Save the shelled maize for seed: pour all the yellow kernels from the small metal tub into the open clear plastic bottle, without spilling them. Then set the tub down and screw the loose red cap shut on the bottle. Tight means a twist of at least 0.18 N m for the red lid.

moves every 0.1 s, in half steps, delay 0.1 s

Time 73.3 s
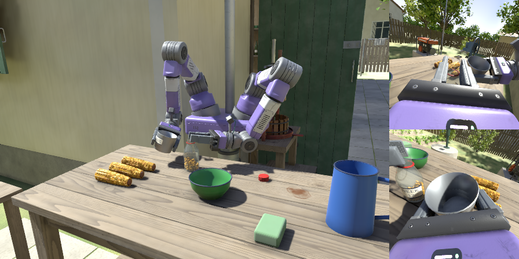C515 R467591523487528405406467503081e481499575 L494577510403482482482500598029e586522520

R486538528501506466500e425528521
R488536527501504466500e425530527
R491536522501504470500e434532524
R491534516501504478500e446532520
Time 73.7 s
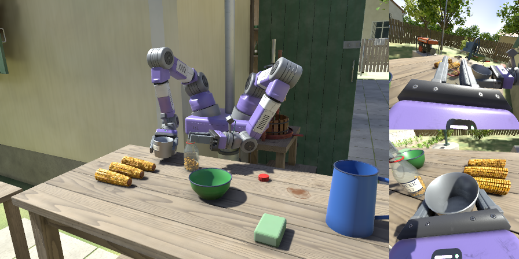C515 R464600530491532406400495508081e461507581 L494577510403482482482500598029e586522520

R497528509503502489500e461526515
R499516503e478518509
R500508500
hold
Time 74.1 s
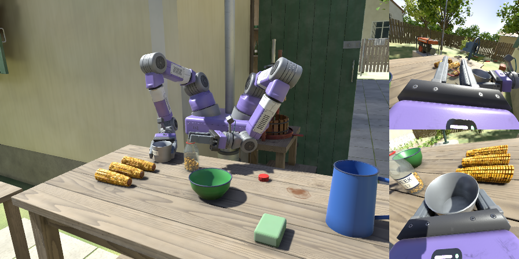C515 R464605531492533406400500509081e455511583 L494577510403482482482500598029e586522520

hold
hold
L500500500500500500500
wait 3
R500500500500500500513 L500500500500500500533
hold
hold
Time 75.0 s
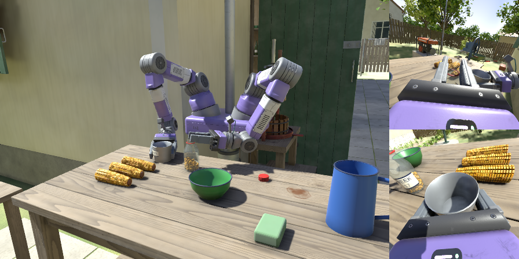C515 R464605531492534406400500508081e455511583 L494577510403482482482500598039e586522520

hold
hold
hold
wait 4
R501494502 L507500502
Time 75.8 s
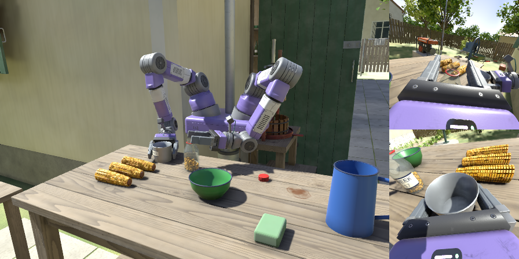C515 R464605531492534406400500508094e455511583 L494577510403482482482500598062e586522520

R501482510e484486522 L523496505502500499500
R502464518e473472545 L542494505505500496500
R500448525e472456560 L558492504508498493500
R505436522e477446569 L563496498513498487500
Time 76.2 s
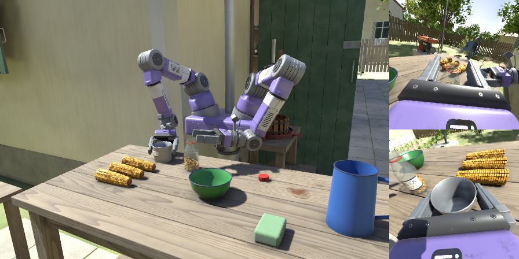C515 R464598534492533406400500509094e451505591 L503576511403485481481497598062e592517522

R516430509e497438560 L552506485518496479500
R530438496 L539516477525492473500
R554458480500498500500 L534518474527490472500
R575480466 L534518474526490470500
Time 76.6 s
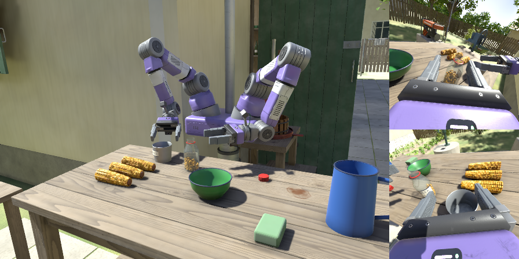C515 R471585534492534406400499508094e453494598 L512579507403506475474484595062e596505528

R589496464499498498500e547504446 L535518473526490470500
R591510470502498499500e551518437 L535518473526488470500
R582532475e543542427 L536518475526488470500
R566548478e535560427 L536516475526488470500
